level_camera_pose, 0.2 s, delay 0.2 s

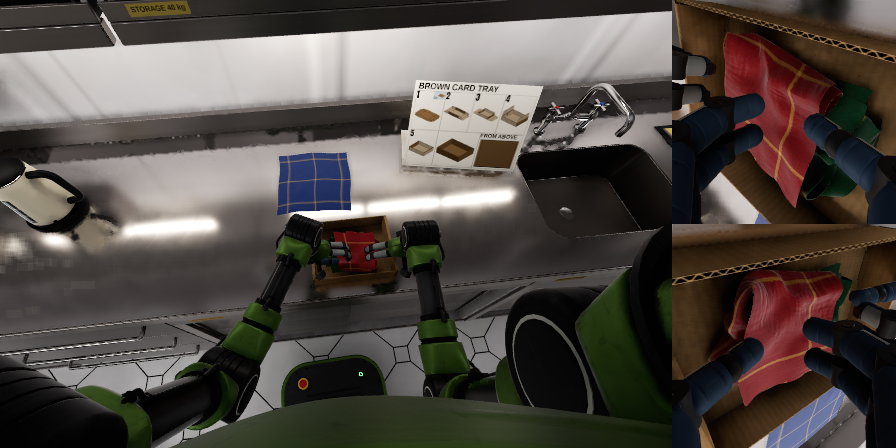R 116 853 364, -61 78 13, -79 -58 -21, 26, tips 0 -22 145, 12 21 147, -12 21 147. L 13 858 356, 63 76 15, -75 65 -14, 26, tips 0 22 145, 12 -21 147, -12 -21 147. Base. Camera 928, 0 88 48, 100 0 0
R529713341439578513421442479026t500500500i500500500m500500500 L503715339563576515425565486026t500500500i500500500m500500500 B500500500

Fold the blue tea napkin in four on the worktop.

R531712341452587510413455480027 L501714338549587511415550484026
